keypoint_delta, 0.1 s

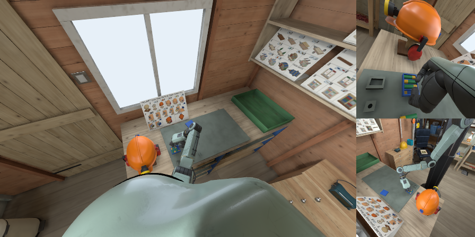R -5 911 422, 0 99 -11, -99 2 13, 7, tips 22 38 129, 24 75 131, 8 53 90, -13 48 80. Base. Head -36 52. Camera 980, 0 78 62, 100 0 0

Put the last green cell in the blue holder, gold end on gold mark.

R509499501490500496501500505t500500500i500500500m500500500r500500499 B500500500 E501500
